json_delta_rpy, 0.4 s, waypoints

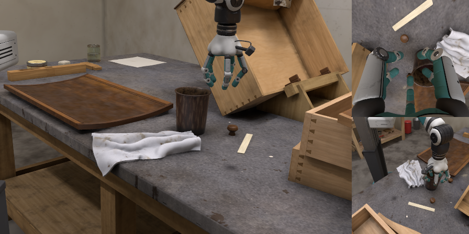R 449 -627 178, 8 -1 -100, 21 98 1, 60, tips 0 -38 146, 36 -12 146, 23 31 147, -22 31 147, -36 -12 146. Camera -744 -503 449, 95 1 -32, 3 -100 4

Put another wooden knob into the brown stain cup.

{"arm": {"position": {"x": -1.6, "y": -49.2, "z": -59.0}, "rotation": {"roll": -5.1, "pitch": -6.2, "yaw": 2.7}, "thumb": {"thumb_x": 0.0, "thumb_y": 0.4, "thumb_z": 0.0}, "index": {"index_x": 0.1, "index_y": -0.1, "index_z": -0.1}, "middle": {"middle_x": 0.2, "middle_y": 0.1, "middle_z": -0.1}, "ring": {"ring_x": 0.0, "ring_y": 0.1, "ring_z": 0.0}, "little": {"little_x": -0.1, "little_y": 0.0, "little_z": -0.1}}}
